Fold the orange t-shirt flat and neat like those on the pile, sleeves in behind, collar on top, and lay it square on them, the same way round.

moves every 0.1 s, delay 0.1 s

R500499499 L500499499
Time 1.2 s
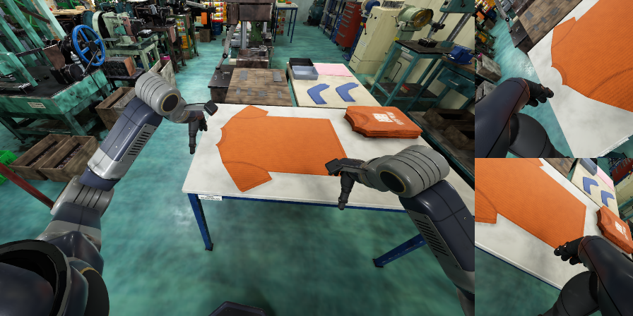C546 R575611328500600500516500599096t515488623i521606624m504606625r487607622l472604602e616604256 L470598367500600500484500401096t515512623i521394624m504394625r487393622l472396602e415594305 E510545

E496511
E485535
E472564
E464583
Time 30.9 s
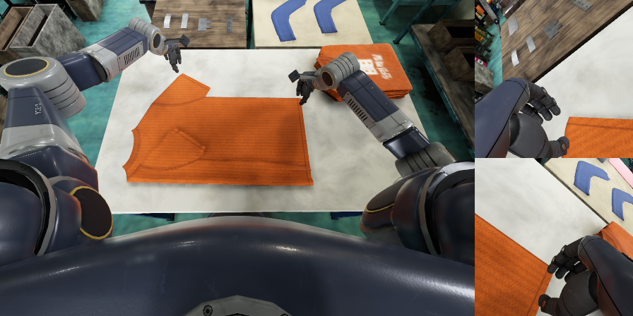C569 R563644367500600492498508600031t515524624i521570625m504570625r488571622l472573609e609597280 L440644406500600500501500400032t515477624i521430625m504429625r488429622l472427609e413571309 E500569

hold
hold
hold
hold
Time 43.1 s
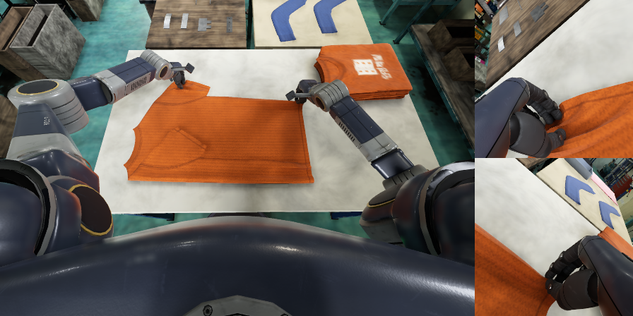C569 R564654370500599511498489599000t515547622i520559626m504555625r488550622l472552609e606607270 L441661396500600500501500400011t516463623i521438625m504436625r487440622l473437609e410579304 E500569

L500500496t502479491i499511496m500507498r500502500l500502500
L500499496i499510496r500502500l500502500
L500499496t503484492i500512496
L500500496t503484492i500513496m500503499r500502500l500502500e500497502
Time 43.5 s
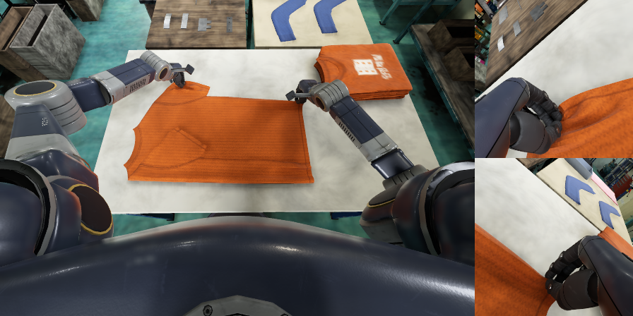C569 R564654370500599511498489599000t515547622i520559626m504555625r488550622l472552609e606607270 L441661395500600500501500400000t515453620i520441624m504442623r487442622l472440609e409579303 E500569

L500500496t503484492m500504499
Lt503483492i499514495r500502500l500502500
L500500497i499514495m500504499
Lt503482491r500502500l500502500
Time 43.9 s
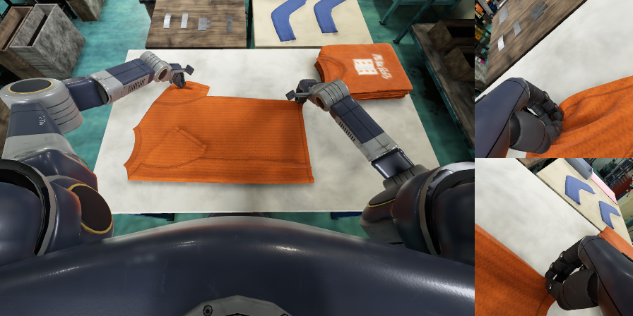C569 R564654370500599511498489599000t515547622i520559626m504555625r488550622l472552609e606607270 L441661394500600500501500400000t516453621i521441625m504443624r487444622l472442609e408577303 E500569

Li499515494m500504498
hold
Lm501504498
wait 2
R500499499 L500496498
R500498499501500500500 L500493498501500500500
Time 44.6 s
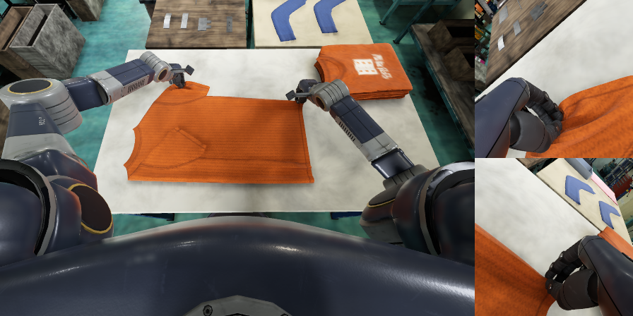C569 R564654370500599511498489599000t515547622i520559626m504555625r488550622l472552609e606607270 L441661394500600500501500400000t516453621i521441625m504444623r487445622l472444609e408577303 E500569

L500489498502500500500
R500498498502500500500 L500487496502500500500
R500497497 L500485495502500500500
R500497497502500500500 L500484494502500500500
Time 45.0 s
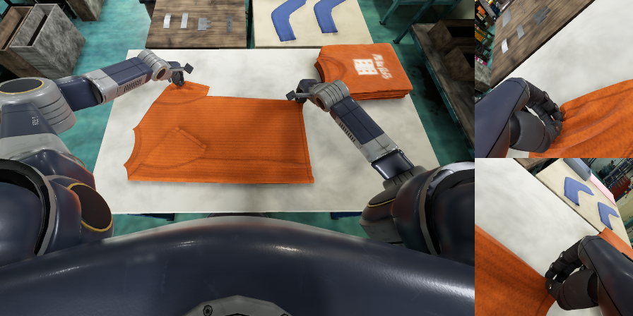C569 R564653370500599513498487599000t515547622i520559626m504555625r488550622l472552609e606607269 L441657393500600502501502400000t516453621i521441625m505444623r487445622l472444609e406575302 E500569

R500497497502500500500 L500483492503500500500
R500497497502500500500 L501482491503500500500
R500496496503500500500 L500481489503500500500e489492492
R500496495503500500500 L500481488504500500500e488491491
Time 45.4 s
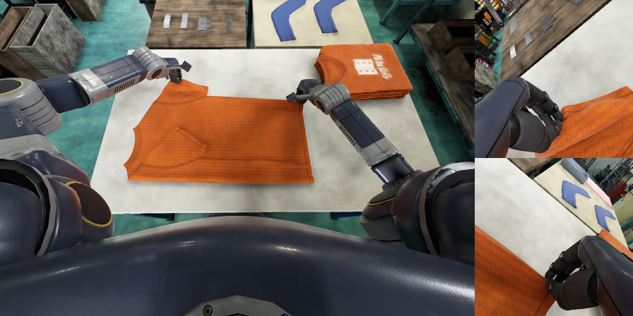C569 R564652369500599515498485599000t515547622i520559626m504555625r488550622l472552609e606608267 L441650390500600506501506400000t516453621i521441625m505444623r487446622l472444609e401573298 E500569

R500496494503500500500 L500482486504500500500
R500496494503500500500 L500482484504500500500
R500496494503500500500 L500482482504500500500
R501496492504500500500 L500482479504500500500
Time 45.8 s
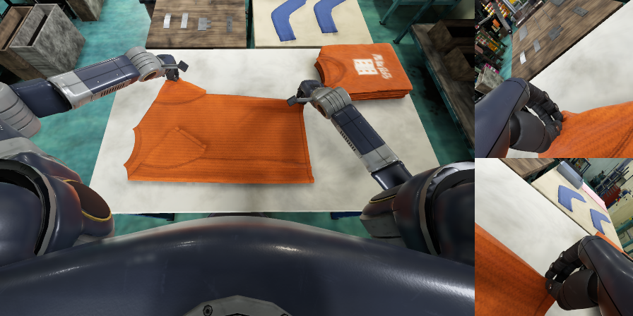C569 R564650368500598520498480598000t515547622i520559626m504555625r488550622l472552609e605610263 L441643386500599512501512401000t516453621i521441625m505444623r487446622l472444609e395570293 E500569

R501496490504500500500 L500482475504500499500e485498480
R500495488505500500500 L500482470505500500500e484499476
R500495486505500500500 L499484466505500500500e485500474
R500495485505500500500 L500486464504500500500
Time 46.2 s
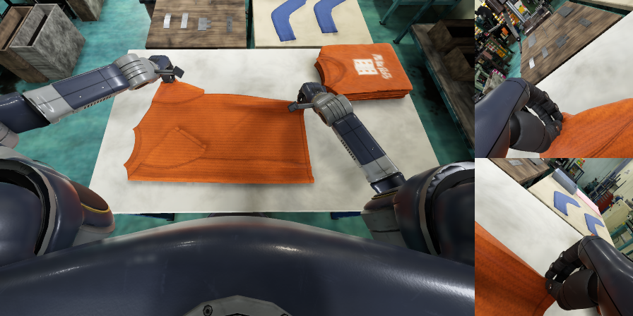C569 R565649364500596526498474596000t515547622i520559626m504555625r488550622l472552609e604613256 L441634375500598520502520402000t516453621i521441625m505444623r487446622l472444609e388570283 E500569

R500496485505500500500 L500490464504500500500
R500498486505500500500 L499494464505500500500
R501500486505500500500 L499499466504500500500
R500501485505500500500 L500504467504500500500e495513469
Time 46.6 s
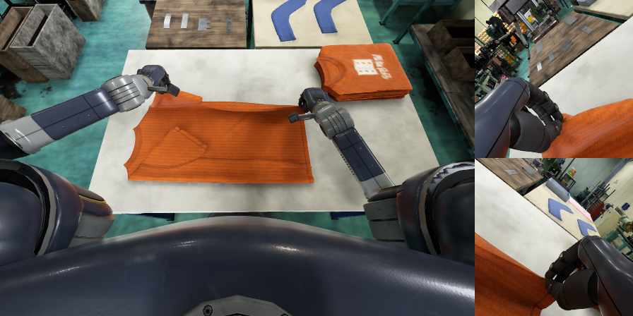C569 R565647359500594533498467594000t515547622i520559626m504555625r488550622l472552609e601616246 L441629362500597526502526404000t516452621i521441625m505444623r487446622l472444609e382574269 E500569

R500502485505500500500 L500508467504500500500
R500503485505500500500e498498480 L500511468503500500500i499514495
R501504486505500500500e501496482 L500513470503501500500t502488494
R501504487504500500500e500496483 L500514473503501500500
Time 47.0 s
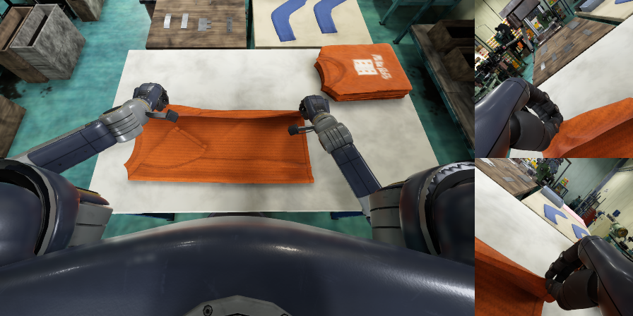C569 R565648353500591541498459591000t515547622i520559626m504555625r488550622l472552609e599617236 L441632346500594533502533406000t516448619i521444624m505444623r487446622l472444609e381581253 E500569

R501504488504500501500e506493488 L500514476503500500500t503487494m500504499r500501500l500501500
R500505489504500501500e514488493 L500513479503500500500t503487493i499514494
R500505491504500500500e516487497 L500513482502500500500i499515494m500504498
R500505492504500500500e513488499 L500514484t503486493m500504498r500501500l500501500e504504483
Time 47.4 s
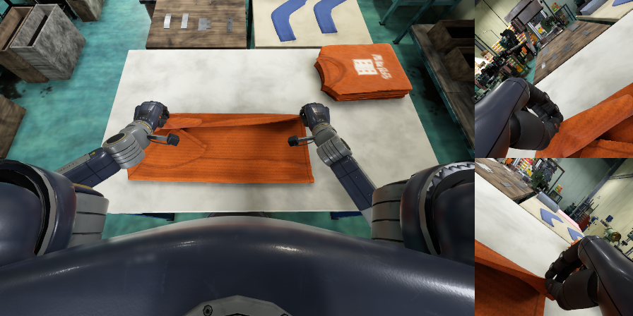C569 R565650348499588547499453588000t515547621i520559626m504555625r488550622l472552609e601613230 L441638336500592538502538408000t515447619i521443625m504445624r487446622l472444609e384588238 E500569

R500506492503500500500e511490499 L500515486501500500500e501499491
R500506493503500500500e508492499 L500514487t500511505i499502500m500499502r500504500l500503500e499497494
R500505494503500500500e506494499 L500514489501500500500t500509505i499504500m500501502l500503500e499497497
R500504495503500500500e505495500 L499513490501500500500t500509505m500502502r500502500l500502500e499497499
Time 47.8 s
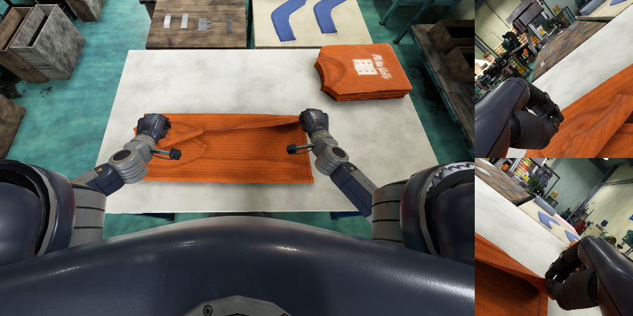C569 R565652345500586551499449586000t515547621i520559626m504555625r488550622l472552609e606609230 L441644330500592540501540408000t515447619i522443625m504446623r487447622l472445609e386589232 E500569

R501504495502500500500e504496500 L499512491501500500500i500506500m500504501e499498499
R500505495502500500500e503497500 L500511493501500500500t501500500i500503499m500501499e500501499
R500503497502500500500e502498500 L500509495t501496499i500503499m500501499e501501500
R500501498e501499500 Li499503498m500501499e500500501
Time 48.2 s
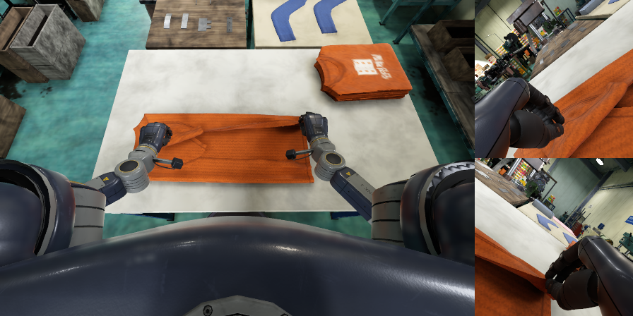C569 R565654343499584555499445584000t515547621i520559626m504555625r488550622l472552609e608607229 L441649327499591541501541409000t514457625i521446626m504448626r487450622l472448609e386588232 E500569

Lt501496499
hold
hold
L500499501
